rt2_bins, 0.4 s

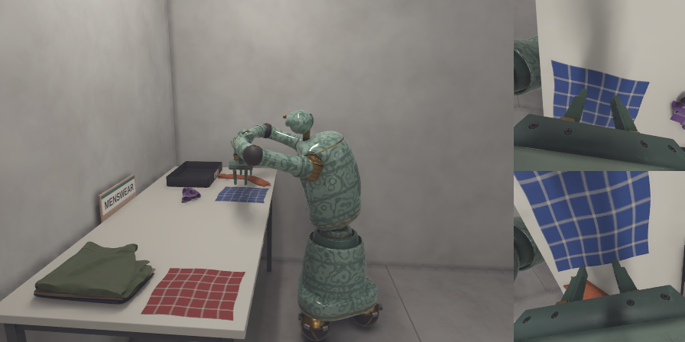R 516 -57 879, 0 1 -100, 100 1 0, 46. L 509 142 880, 0 0 -100, 100 0 0, 44. Base. Camera 142 2007 1436, 14 -96 -25, -99 -15 0

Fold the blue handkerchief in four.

0 127 126 118 128 128 128 149 128 127 117 128 128 128 154 128 128 128
